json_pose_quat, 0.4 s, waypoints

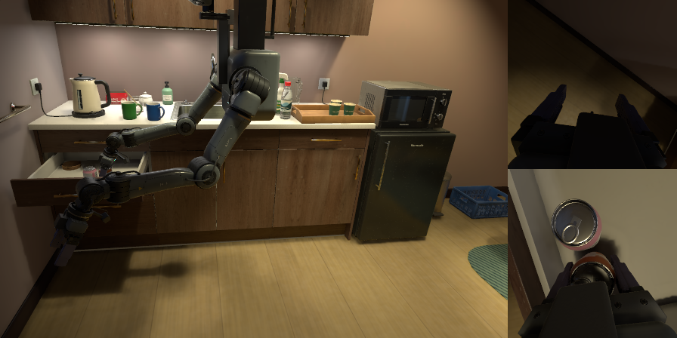R 671 -318 693, 36 -7 -93, -19 -98 0, 67. L 665 463 794, 50 20 -84, 38 -93 0, 94. Base. Camera 318 1375 1431, -24 -89 -39, -97 24 4
{"right": {"position": [0.671, -0.318, 0.693], "rotation": [0.016, 0.978, -0.094, 0.183], "gripper": 0.067}, "left": {"position": [0.665, 0.463, 0.794], "rotation": [0.053, -0.943, -0.184, -0.274], "gripper": 0.094}, "base": [0.000, 0.000, 0.000]}

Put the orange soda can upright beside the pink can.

{"right": {"position": [0.672, -0.318, 0.693], "rotation": [0.016, 0.978, -0.094, 0.184], "gripper": 0.094}}
